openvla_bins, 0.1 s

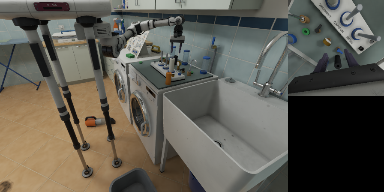R 262 -368 1140, 0 85 52, -99 -9 13, 52. Base. Camera 1307, -1 -85 -53

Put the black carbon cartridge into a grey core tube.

132 124 143 129 128 128 120 128 128 128
